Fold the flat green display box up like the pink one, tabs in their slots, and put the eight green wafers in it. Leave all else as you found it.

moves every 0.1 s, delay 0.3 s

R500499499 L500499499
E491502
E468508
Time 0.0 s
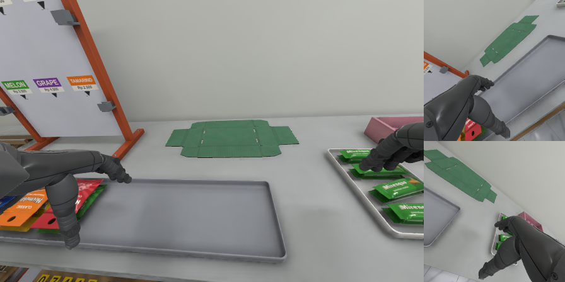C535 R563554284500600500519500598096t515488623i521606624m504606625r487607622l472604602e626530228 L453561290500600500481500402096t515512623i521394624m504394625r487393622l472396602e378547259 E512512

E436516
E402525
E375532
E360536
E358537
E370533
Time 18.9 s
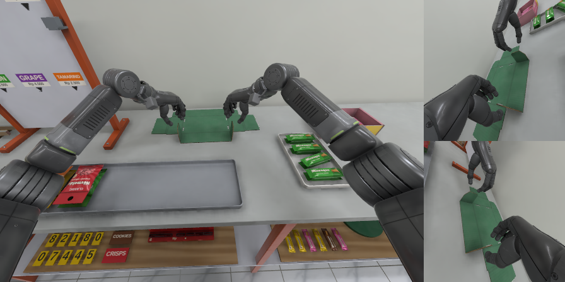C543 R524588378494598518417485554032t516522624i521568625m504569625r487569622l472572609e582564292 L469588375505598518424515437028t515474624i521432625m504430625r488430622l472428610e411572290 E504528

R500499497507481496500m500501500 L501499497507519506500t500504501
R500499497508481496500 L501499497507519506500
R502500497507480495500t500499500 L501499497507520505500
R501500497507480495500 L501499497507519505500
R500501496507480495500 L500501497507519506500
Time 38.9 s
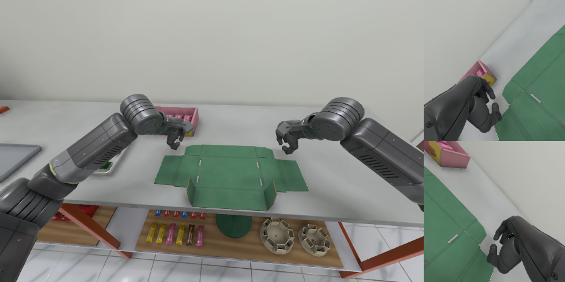C543 R564600350502600505492496600003t518534606i518559607m506544574r490540566l479539560e617577269 L473600356499600504479504402003t518466606i519440607m507456574r490460566l479461560e409582287 E504528

R500515503 L500515503500496499500
hold
hold
R500499499 L500499499
hold
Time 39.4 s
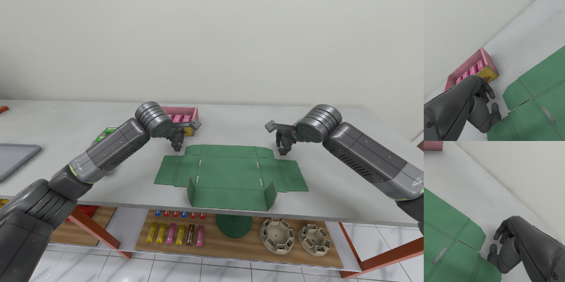C543 R565609354500600501507499600003t518534607i518560608m506544574r490540566l478539560e614580270 L473609360500600501494501400003t517466606i518440607m507456574r490460566l479461560e412585287 E504528

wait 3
R499498499
hold
hold
R499506499 L500507498
R499514498 L501514498
R498517497 L501517498e499505498
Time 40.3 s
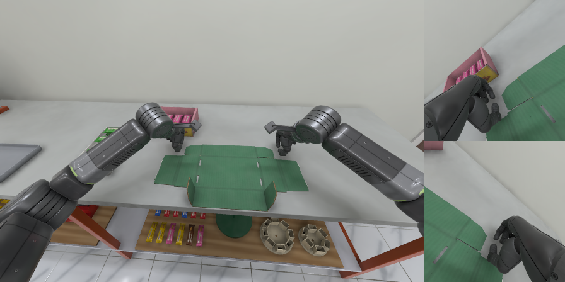C543 R565609354500600501507499600003t518534607i518560608m506544574r490540566l478539560e614580271 L473609360500600501493501400003t517466606i518440607m507456574r490460566l479461560e412585287 E504528

R499513498 L501512499
R499506499 L500506499
hold
R500502499500500500500 L500502499
hold
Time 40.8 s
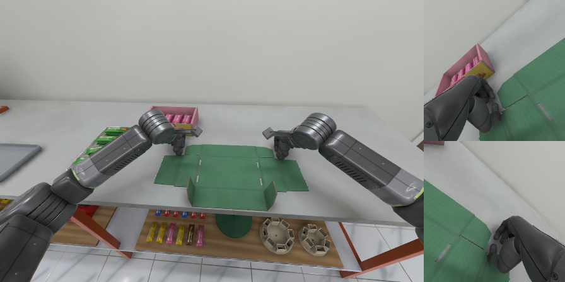C543 R564614354500600502507498600003t518534606i518560607m506544574r490540566l478539560e614583270 L473615360500600502493502400003t517466606i518440607m507456574r490460566l479461560e411587286 E504528

Ri500500501 Li499500501
R498501499 L502501499
R495501500 L504501499t501500501
R493500500 L507500498
R492500499 L507500498i499500502
R493498499500500504500 L506498498499500497500
